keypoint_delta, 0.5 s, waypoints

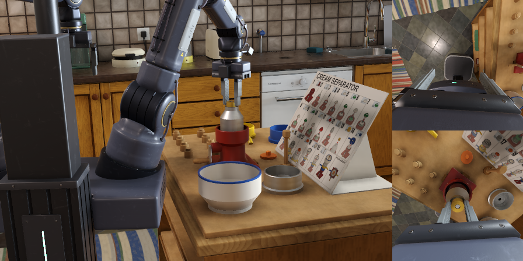R 97 323 1547, 0 100 0, 80 0 -61, 31. L -378 221 1574, 0 100 0, 100 0 -1, 110. Base. Camera 1328, -1 26 97, 100 4 0

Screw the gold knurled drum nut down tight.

R500500501521501504479501494 L500500500 B500500500
